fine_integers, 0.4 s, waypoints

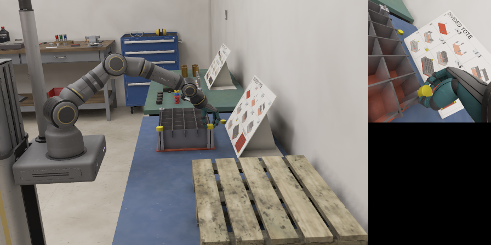R 624 240 891, -2 1 -100, 92 39 -1, 22, tips 13 21 104, 21 56 105, 5 56 105. Base. Camera 458 -1344 1444, 3 95 -32, 100 -5 -3
62421,23962,89061,-17253,-26063,56,2244,1301,2131,10425,2095,5623,10531,524,5647,10486,0,0,0

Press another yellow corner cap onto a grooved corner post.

62430,23936,89228,-17251,-26057,74,2824,1307,1792,10461,2114,5877,10547,550,6012,10522,-5,0,0
